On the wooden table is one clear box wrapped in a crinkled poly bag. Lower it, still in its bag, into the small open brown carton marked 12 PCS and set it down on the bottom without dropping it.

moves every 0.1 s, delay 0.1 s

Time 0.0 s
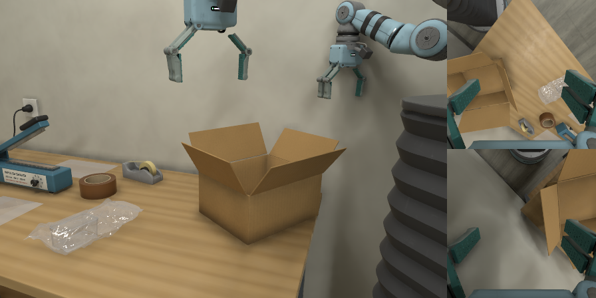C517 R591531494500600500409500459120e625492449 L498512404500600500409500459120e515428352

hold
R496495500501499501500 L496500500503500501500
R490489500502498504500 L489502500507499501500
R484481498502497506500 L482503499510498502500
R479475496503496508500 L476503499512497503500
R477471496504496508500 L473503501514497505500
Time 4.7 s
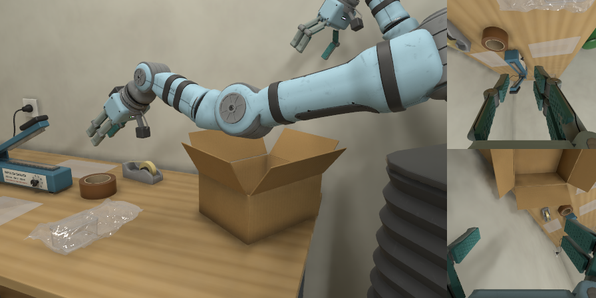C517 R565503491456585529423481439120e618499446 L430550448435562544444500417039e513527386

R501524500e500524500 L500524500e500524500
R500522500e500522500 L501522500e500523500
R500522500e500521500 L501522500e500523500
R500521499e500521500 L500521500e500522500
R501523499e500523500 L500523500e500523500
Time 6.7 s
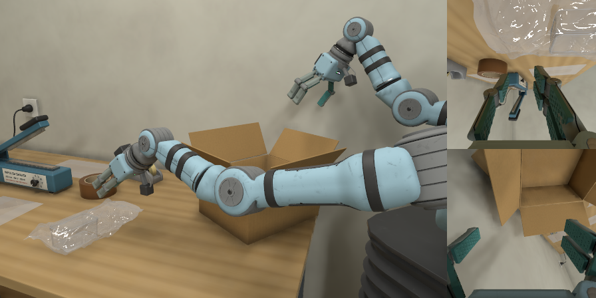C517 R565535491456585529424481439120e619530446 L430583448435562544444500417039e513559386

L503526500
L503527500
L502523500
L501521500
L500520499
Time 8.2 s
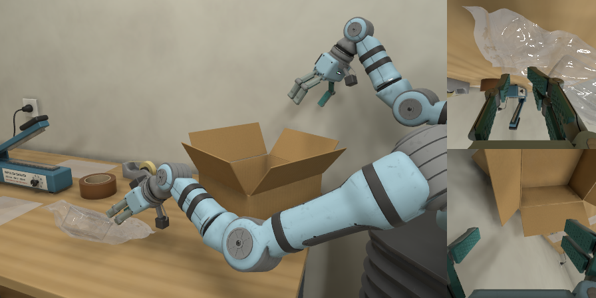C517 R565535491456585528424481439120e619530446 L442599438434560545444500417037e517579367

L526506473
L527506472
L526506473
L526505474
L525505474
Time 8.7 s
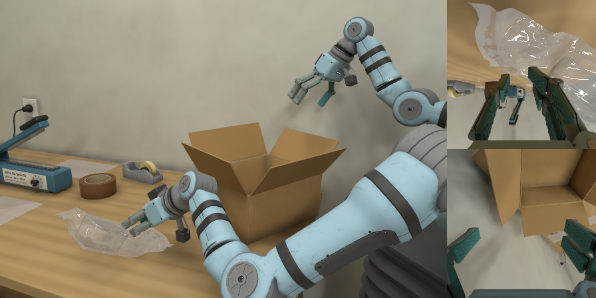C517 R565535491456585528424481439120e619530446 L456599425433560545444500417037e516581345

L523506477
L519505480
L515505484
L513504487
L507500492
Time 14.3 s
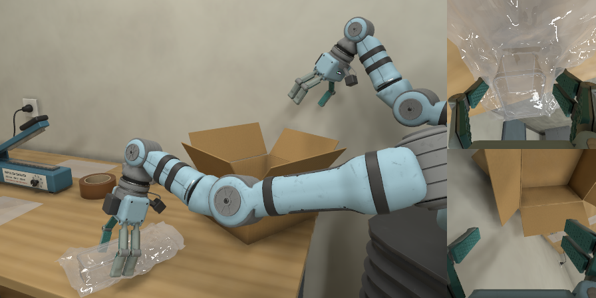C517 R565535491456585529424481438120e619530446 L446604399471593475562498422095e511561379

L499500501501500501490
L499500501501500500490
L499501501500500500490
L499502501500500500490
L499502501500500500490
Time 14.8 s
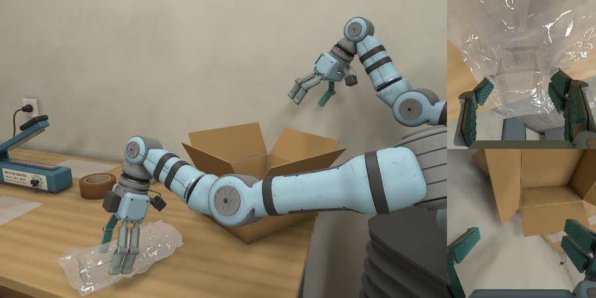C517 R565535491456585529424481439120e619530446 L446603399471592475562498422082e511561379

L499502501500500500490
L498503501501501500490
L498503501
hold
L499503501500500501500
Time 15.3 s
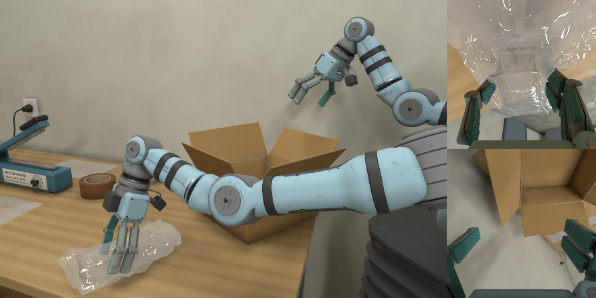C517 R565535491456585529424481439120e619530446 L446603399471593476562498421075e511561379

hold
L498502501500500500490
R499498500 L498500501
R499492501e500491500 L498495501e500493499
R499486501e500485500 L498488500e500487498
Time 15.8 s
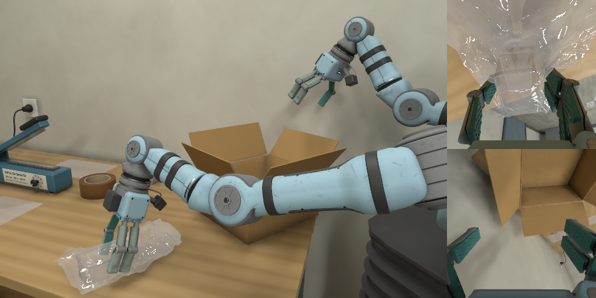C517 R565534491456585529424481439120e619529446 L446602399471592475562498421070e511560379

R499480500e500479500 L499481500501500500496e500480499
R500476499e500475500 L501475500e500478500
R501473499e501473500 L501472500e500477500
R502476500e501477500 L501476499e500479500
R501479500e500479500 L500479500e500479500
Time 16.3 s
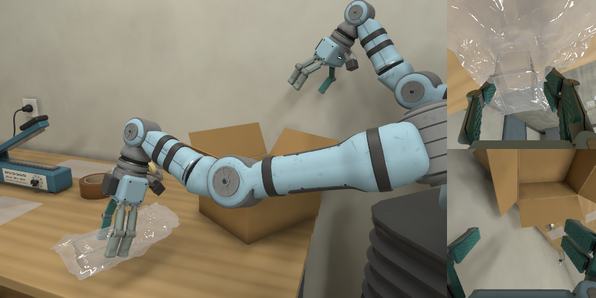C517 R565522491456585529423481439120e619517446 L446591400471593476562499421071e510549379

R500481500e500481500 L500481500e501479501
R500481500e500481500 L500480500e501479501
R500480500e500479500 L500479500e500480500
R500480500e500479500 L500479500e500480501
R501481500e500481500 L501481500e500482500
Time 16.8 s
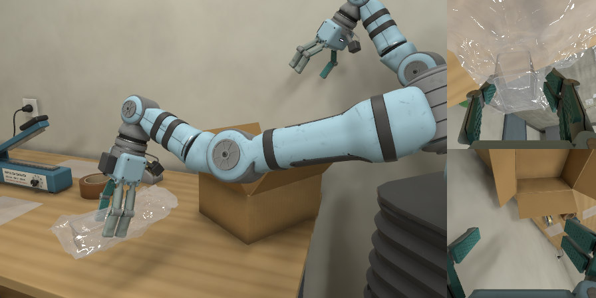C517 R565513491456585529423481439120e619508446 L446581400471593476562499421071e510540379

R501482500e500482500 L501482500e501482500
R500481500e500481500 L500481500e501481500
R500482500e500481500 L500481500e500481500
R500481500e500481500 L500481500e500481500
R501482500e500482500 L501482500e501481500
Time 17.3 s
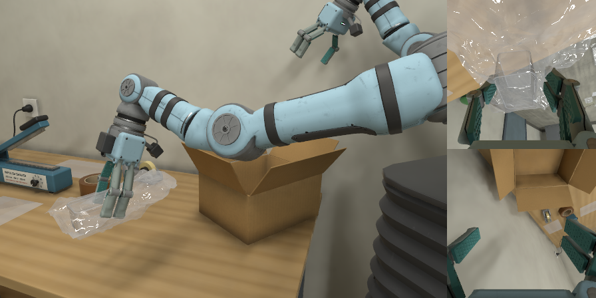C517 R565503491456585529423481439120e619498446 L446571400471593476562499421071e510530379

R501480500e500480500 L501480500e501480500
R501479500e500480500 L501479500e500479500
R500481500e499481500 L500480499e500479500
R500485500e499485500 L500484500e501480500
R500491499e499491500 L500491500e501488500
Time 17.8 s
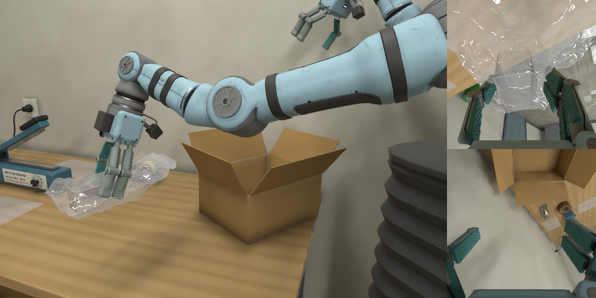C517 R565491491456585529423481439120e619486446 L446560399471593476562499421071e510517379

Le502496499
hold
hold
hold
R501499500
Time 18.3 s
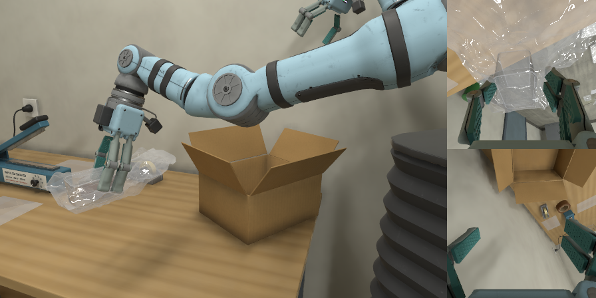C517 R565490491456585529423481439120e619486446 L446559399471593476562499421071e511516379

hold
hold
hold
hold
hold
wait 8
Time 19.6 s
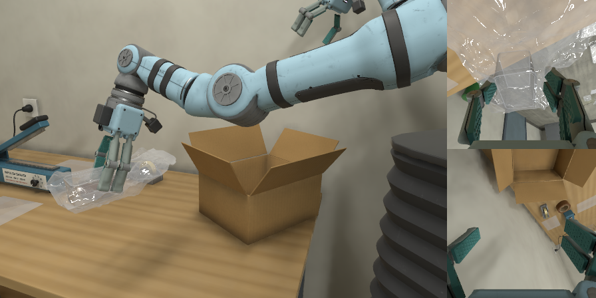C517 R565490491456585529423481439120e619486446 L446559399471593476562499421071e511516379

hold
hold
hold
hold
hold
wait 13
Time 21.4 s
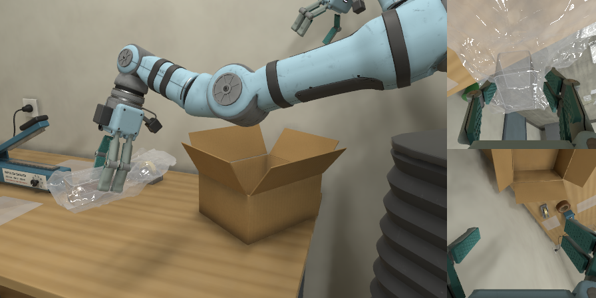C517 R565490491456585529424481439120e619486446 L446559399471593476562499421071e511516379

hold
hold
hold
hold
L505493509499501501500
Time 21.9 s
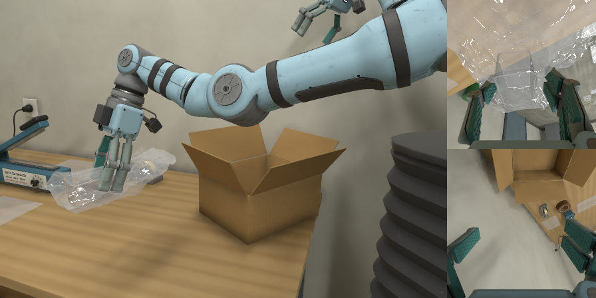C517 R565490491456585529423481439120e619486446 L446559399471593476562499421071e511516379

L509485520498502501500
L514479529497502501500
L517476535497503501500
L521474538498504502500
L524474539498505501500
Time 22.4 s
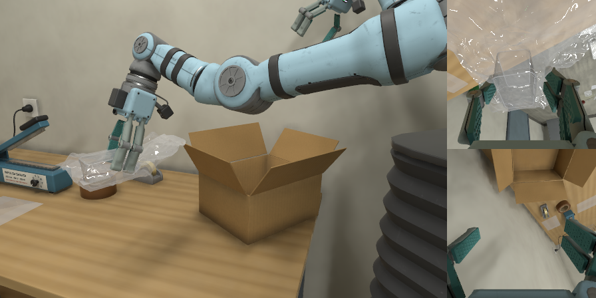C517 R565490491456585529423481439120e619486446 L451551410469591474559497419071e514512388

L526476540498506501500
L528478540498507501500
L531481540499507502500
L533485539500507502500
L536489539501508502500
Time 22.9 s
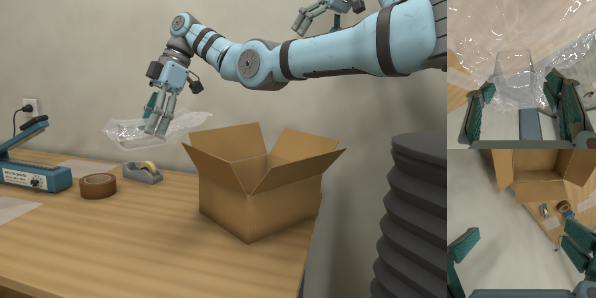C517 R565490491456585529423481439120e619486446 L464539432463589475550496413071e524505403

L538492537502508502500
L539494536503509502500
L540497535503509501500
L541499534504510501500
L542501532506509502500
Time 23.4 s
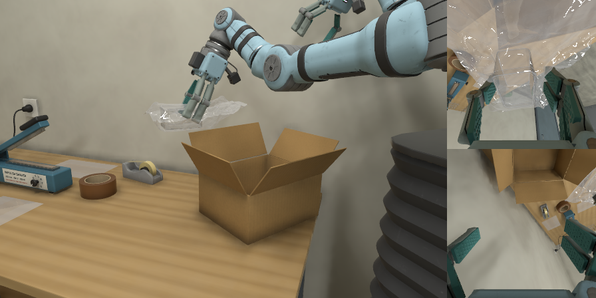C517 R565490491456585529423481439120e619486446 L484534452456588484536501407071e537507413

L544505529508508502500
L546509525509506501500
L546515518512503499500
L546521511514498498500
L541528502512492496500
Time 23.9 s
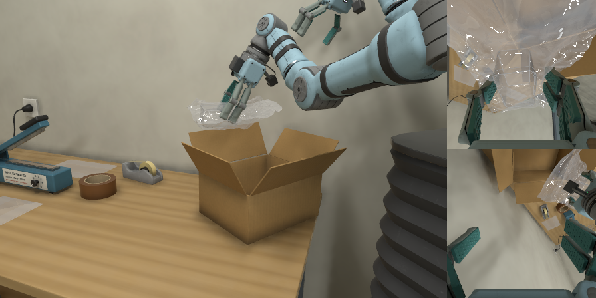C517 R565490491456585529423481439120e619486446 L508537466452588504524517404071e553519416

L534532495508488495500
L523532493501486495500
L512528494495487495500
L505520495493490496500
L501513496493493498500
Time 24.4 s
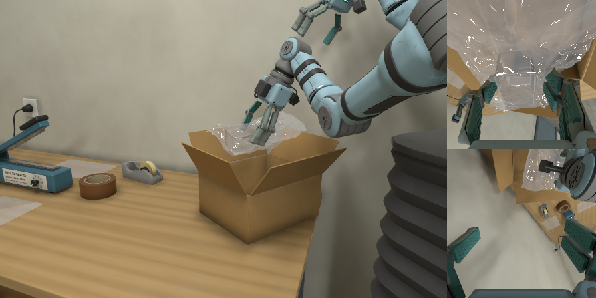C517 R565490491456585529423481439120e619486446 L524554465457590500545522413071e564528414

hold
L500501499
hold
hold
hold
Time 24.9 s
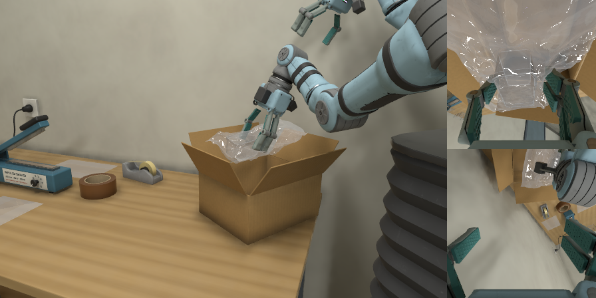C517 R565490491456585529424481439120e619486446 L523556464458591494549517414071e563527414

hold
hold
hold
hold
hold
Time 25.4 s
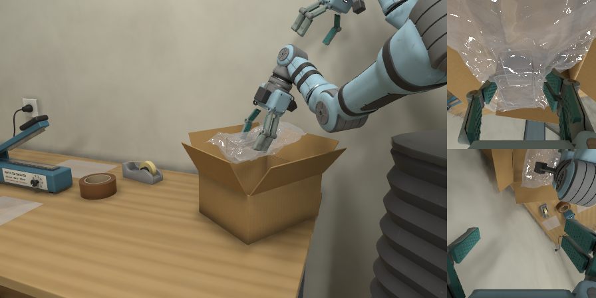C517 R565490491456585529423481439120e619486446 L523556464458591494549517414071e563527414

hold
hold
hold
hold
hold
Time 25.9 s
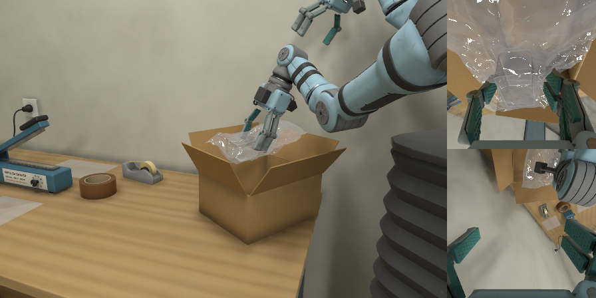C517 R565490491456585529423481439120e619486446 L523556464458591494549517414071e563527414

hold
hold
hold
hold
hold
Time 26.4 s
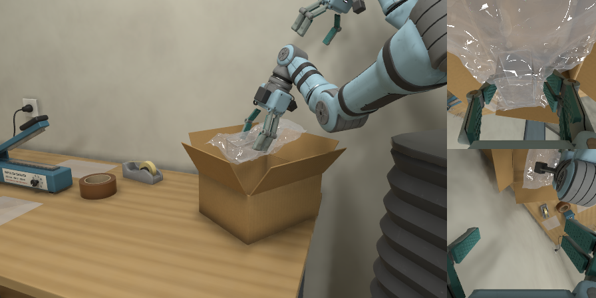C517 R565490491456585529423481439120e619486446 L523556464458591494549517414071e563527414

hold
hold
hold
hold
hold
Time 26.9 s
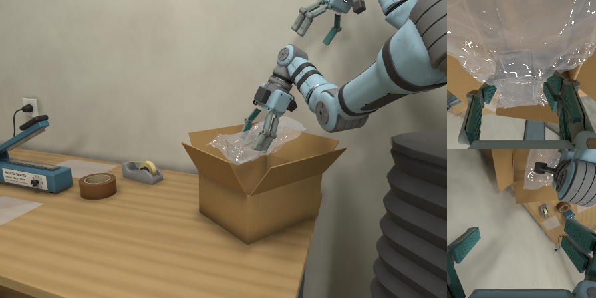C517 R565490491456585529424481439120e619486446 L523556464458591494549517414071e563527414

hold
hold
hold
hold
hold
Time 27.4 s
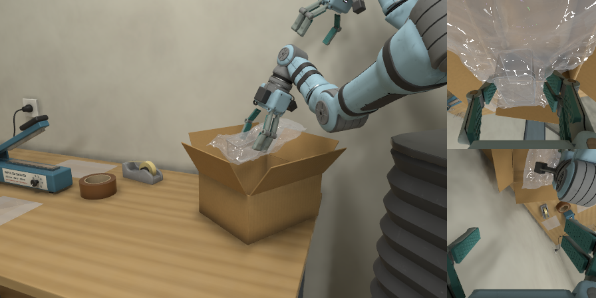C517 R565490491456585529424481439120e619486446 L523556464458591494549517414071e563527414

hold
hold
hold
hold
hold
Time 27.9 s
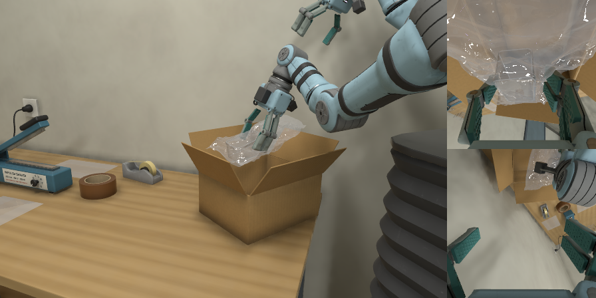C517 R565490491456585529424481439120e619486446 L523556464458591494549517414071e563527414

hold
hold
hold
hold
L502507500
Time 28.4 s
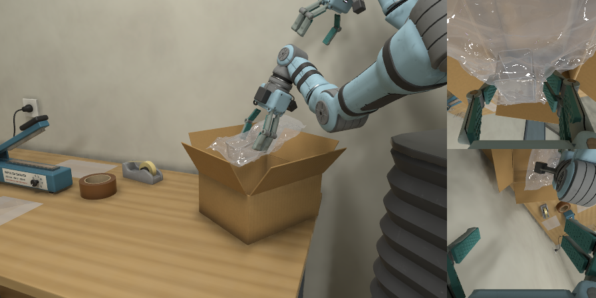C517 R565490491456585529424481439120e619486446 L523556464458591494549517414071e563527414

L503514501500500501500
L502518501
L501521501
L501524500
L501527500
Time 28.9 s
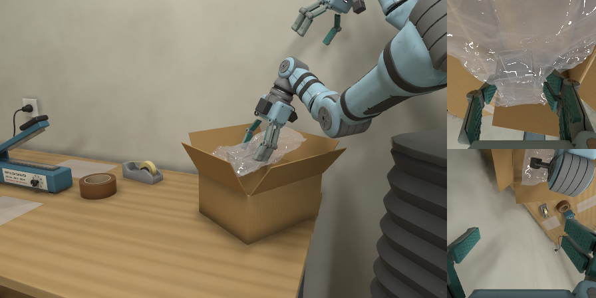C517 R565490491456585529423481439120e619486446 L524565465457590494549517414071e565529413

L500530500
L500533500
L500533500
L500532500
L501530500
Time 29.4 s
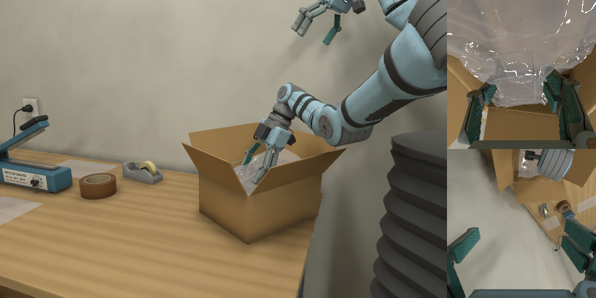C517 R565490491456585529423481439120e619486446 L524583465457590493549517414071e564533410

L501527500
L501525500
L500521501
L500518501
L500515500
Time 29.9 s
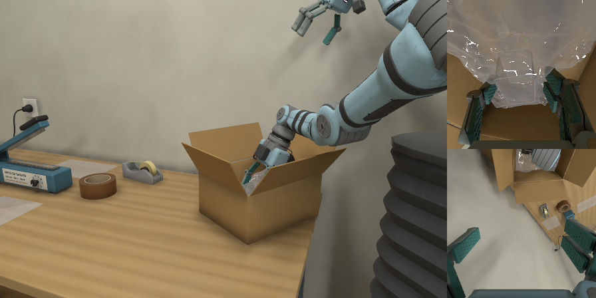C517 R565490491456585529423481439120e619486446 L524596465457590494549517414071e563532411

L500511500
L500507500
L500504500
L500503500
hold
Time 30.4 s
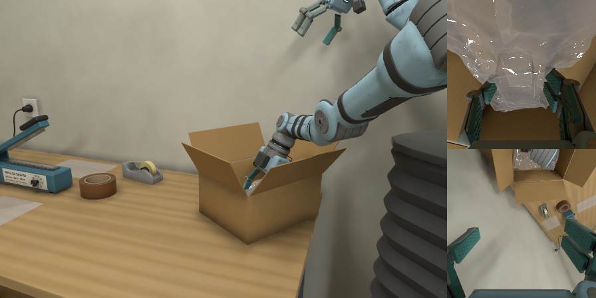C517 R565490491456585529424481439120e619486446 L525599465457590494549518414071e562531412

hold
hold
hold
hold
hold
hold
